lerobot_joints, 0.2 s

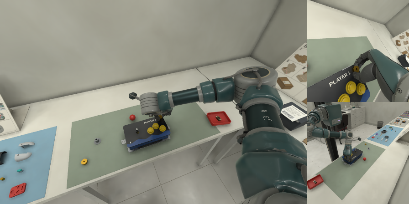R joints 87 47 -109 113 -131 93 -53, 513 -207 66, 0 0 -100, 58 -81 0, 16, tips 14 31 124, 24 62 125, 7 63 125, -10 43 56, -22 42 51. Torso joints 689. Base. Head -20 46. Camera 129 -32 609, 65 -24 -72, -34 -94 0
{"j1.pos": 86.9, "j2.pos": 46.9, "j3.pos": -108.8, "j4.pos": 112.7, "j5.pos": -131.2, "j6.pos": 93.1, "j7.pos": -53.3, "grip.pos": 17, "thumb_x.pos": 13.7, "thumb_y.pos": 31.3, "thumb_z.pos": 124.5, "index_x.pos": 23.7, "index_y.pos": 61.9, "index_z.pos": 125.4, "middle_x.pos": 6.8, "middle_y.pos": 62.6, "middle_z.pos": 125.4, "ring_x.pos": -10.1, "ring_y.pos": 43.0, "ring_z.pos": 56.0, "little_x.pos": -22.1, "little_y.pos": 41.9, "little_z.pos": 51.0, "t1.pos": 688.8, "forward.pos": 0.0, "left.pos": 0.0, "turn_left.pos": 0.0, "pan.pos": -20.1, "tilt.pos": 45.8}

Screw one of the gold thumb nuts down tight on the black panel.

{"j1.pos": 86.4, "j2.pos": 39.2, "j3.pos": -106.6, "j4.pos": 101.1, "j5.pos": -114.9, "j6.pos": 104.5, "j7.pos": -29.8, "grip.pos": 1, "thumb_x.pos": 17.7, "thumb_y.pos": 56.7, "thumb_z.pos": 114.8, "index_x.pos": 21.1, "index_y.pos": 47.2, "index_z.pos": 119.9, "middle_x.pos": 6.0, "middle_y.pos": 50.4, "middle_z.pos": 120.3, "ring_x.pos": -10.0, "ring_y.pos": 42.5, "ring_z.pos": 56.0, "little_x.pos": -21.4, "little_y.pos": 41.1, "little_z.pos": 50.8, "t1.pos": 687.4, "forward.pos": 0.0, "left.pos": 0.0, "turn_left.pos": 0.0, "pan.pos": -20.2, "tilt.pos": 45.8}
